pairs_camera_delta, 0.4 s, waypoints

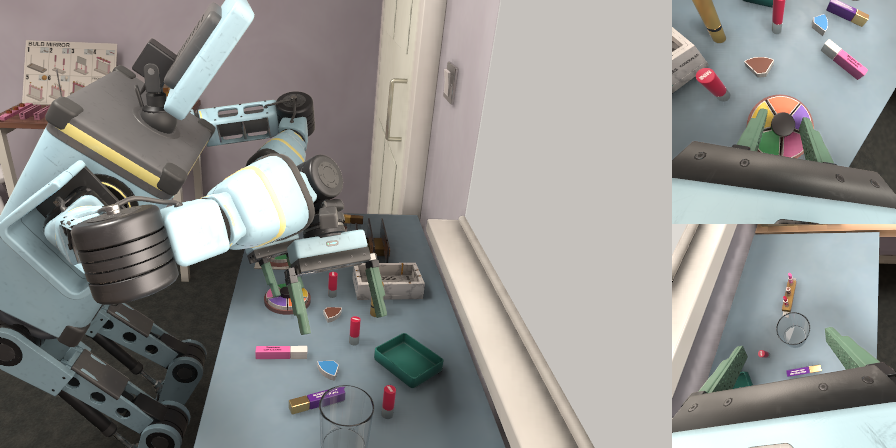R 11 136 785, 22 96 -19, -92 14 -37, 110. L -104 136 1151, 34 93 -15, -83 21 -51, 46. Base. Camera 1450, 4 -90 -44

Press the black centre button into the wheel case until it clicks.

R: position x=+0 y=+0 z=+0 rotation rx=+0.0 ry=-0.1 rz=+0.1 | L: position x=+2 y=-36 z=-18 rotation rx=+0.0 ry=+0.3 rz=+0.3 | base forward=+0 left=+1 turn_left=+0.0
